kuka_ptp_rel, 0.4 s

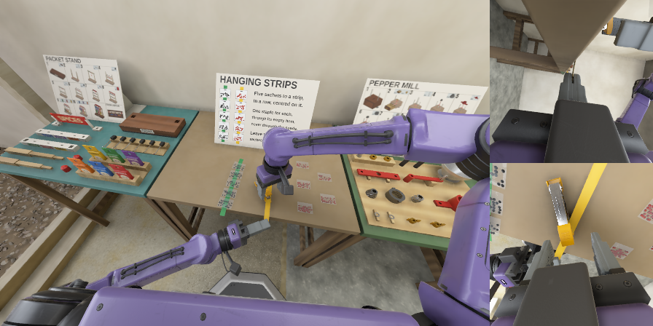R joints 126 24 57 111 -37 -80 66, 418 -63 820, -6 -3 -100, 45 -89 0, 62. L joints -1 46 125 131 -63 -1 -3, 323 -49 762, 41 -91 0, 0 0 100, 2. Torso joints 593. Base. Camera 127 6 1305, 64 4 -76, 7 -100 0

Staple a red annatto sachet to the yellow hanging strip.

R: PTP_REL {A1 8.95, A2 14.76, A3 -11.94, A4 12.31, A5 -7.92, A6 4.59, A7 15.65}
L: PTP_REL {A1 -0.61, A2 -0.19, A3 0.61, A4 -0.09, A5 0.05, A6 -0.53, A7 0.03}
L: GRIP(0.0)
